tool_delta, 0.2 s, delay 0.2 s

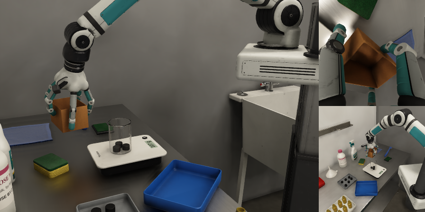R -302 309 944, -28 94 20, -38 -30 87, 156, tips 0 -93 146, 43 -15 147, 53 73 147, -44 60 148, -58 -18 149. Camera 1364, 0 30 95, 100 0 0

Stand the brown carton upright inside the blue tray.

R463470430506510467499t500501500i494502499m500500500r501499500l503501500
